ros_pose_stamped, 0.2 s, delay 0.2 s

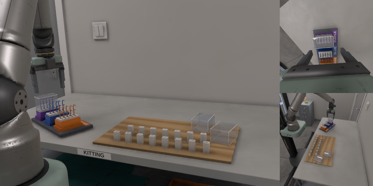R 490 276 140, 0 -1 -100, 92 -40 0, 96. Base. Camera -342 -499 359, 88 41 -23, 41 -91 -5
pose: {position: {x: 0.4896, y: 0.2763, z: 0.1404}, orientation: {x: 0.837, y: 0.548, z: -0.004, w: 0.005}}
gripper: {position: 0.0962}
base: {forward: 0.0000, left: 0.0000, turn_left: 0.000}

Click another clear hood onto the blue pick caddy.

pose: {position: {x: 0.4903, y: 0.1674, z: 0.1506}, orientation: {x: 0.825, y: 0.560, z: -0.057, w: 0.039}}
base: {forward: 0.0000, left: 0.0001, turn_left: 0.000}
